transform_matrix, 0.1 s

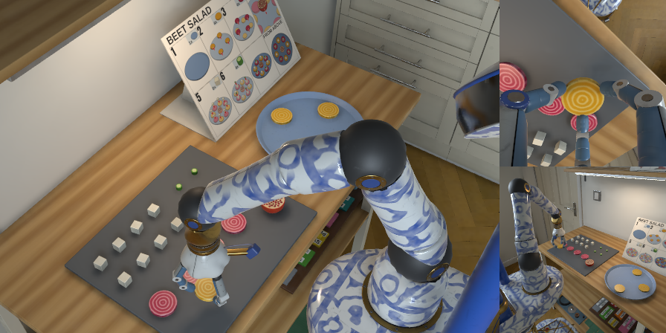R 387 209 72, -1 0 -100, -14 99 0, 50, tips 0 -32 146, 28 17 146, -29 17 146. Base. Camera -30 672 1127, 38 -55 -75, -82 -57 0
matrix: -0.990 -0.140 -0.006 0.387 -0.140 0.990 -0.003 0.209 0.006 -0.002 -1.000 0.072; gripper: 0.050; thumb: 0.000 -0.032 0.146; index: 0.028 0.017 0.146; middle: -0.029 0.017 0.146
base: 0.000 0.000 0.000

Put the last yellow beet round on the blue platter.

matrix: -0.992 -0.126 -0.004 0.396 -0.126 0.992 -0.002 0.156 0.005 -0.002 -1.000 0.073; gripper: 0.035; thumb: 0.000 -0.024 0.144; index: 0.019 0.011 0.143; middle: -0.020 0.011 0.143
